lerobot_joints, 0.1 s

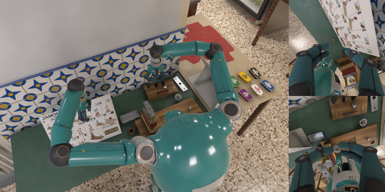R joints 114 44 -81 93 -68 89 -2, 441 -38 310, -1 1 -100, -26 -97 0, 11, tips 0 -16 130, 12 10 130, -12 15 131. L joints 141 102 -119 111 -67 93 -2, 363 399 341, -1 1 -100, 84 -54 -1, 39, tips 0 28 145, 12 -28 146, -12 -28 146. Torso joints 482. Base. Camera -295 355 1336, 52 -23 -82, -41 -91 -1
{"right_j1.pos": 114.5, "right_j2.pos": 44.4, "right_j3.pos": -80.7, "right_j4.pos": 93.4, "right_j5.pos": -68.5, "right_j6.pos": 89.1, "right_j7.pos": -2.2, "right_grip.pos": 9, "right_thumb_x.pos": 0.0, "right_thumb_y.pos": -16.0, "right_thumb_z.pos": 129.9, "right_index_x.pos": 11.5, "right_index_y.pos": 10.3, "right_index_z.pos": 130.2, "right_middle_x.pos": -11.5, "right_middle_y.pos": 14.6, "right_middle_z.pos": 131.4, "left_j1.pos": 141.2, "left_j2.pos": 102.1, "left_j3.pos": -119.1, "left_j4.pos": 111.0, "left_j5.pos": -66.8, "left_j6.pos": 93.4, "left_j7.pos": -2.4, "left_grip.pos": 31, "left_thumb_x.pos": 0.0, "left_thumb_y.pos": 28.4, "left_thumb_z.pos": 144.8, "left_index_x.pos": 11.5, "left_index_y.pos": -27.7, "left_index_z.pos": 146.2, "left_middle_x.pos": -11.5, "left_middle_y.pos": -27.8, "left_middle_z.pos": 146.3, "t1.pos": 481.9, "forward.pos": 0.0, "left.pos": 0.0, "turn_left.pos": 0.0}

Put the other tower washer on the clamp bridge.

{"right_j1.pos": 114.5, "right_j2.pos": 44.4, "right_j3.pos": -80.7, "right_j4.pos": 93.4, "right_j5.pos": -68.5, "right_j6.pos": 89.1, "right_j7.pos": -2.2, "right_grip.pos": 0, "right_thumb_x.pos": 0.0, "right_thumb_y.pos": -8.9, "right_thumb_z.pos": 125.9, "right_index_x.pos": 11.5, "right_index_y.pos": 6.4, "right_index_z.pos": 128.3, "right_middle_x.pos": -11.5, "right_middle_y.pos": 6.7, "right_middle_z.pos": 127.5, "left_j1.pos": 141.1, "left_j2.pos": 102.2, "left_j3.pos": -119.1, "left_j4.pos": 111.1, "left_j5.pos": -66.8, "left_j6.pos": 93.4, "left_j7.pos": -2.5, "left_grip.pos": 31, "left_thumb_x.pos": 0.0, "left_thumb_y.pos": 27.8, "left_thumb_z.pos": 144.8, "left_index_x.pos": 11.5, "left_index_y.pos": -27.1, "left_index_z.pos": 146.1, "left_middle_x.pos": -11.5, "left_middle_y.pos": -27.2, "left_middle_z.pos": 146.2, "t1.pos": 482.1, "forward.pos": -38.1, "left.pos": 15.4, "turn_left.pos": -0.1}
